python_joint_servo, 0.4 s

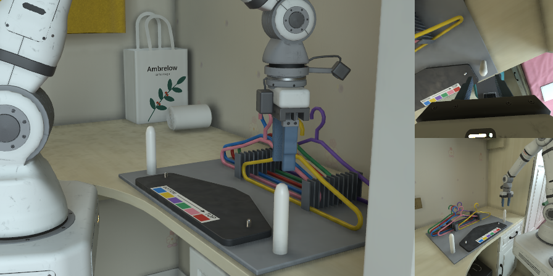R joints -2 14 121 0 45 3, 480 16 176, 0 0 -100, -2 -100 0, 50. Torso joints 446. Base. Camera 225 -839 413, 14 96 -22, 99 -15 0
arm.servo_j([-0.038, 0.245, 2.116, 0.002, 0.785, 0.058])
arm.gripper.move(0.050)
torso.move(0.446)
base.move(0.000, 0.000, 0.000)

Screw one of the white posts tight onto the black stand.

arm.servo_j([-0.041, 0.322, 2.154, 0.005, 0.671, 0.060])
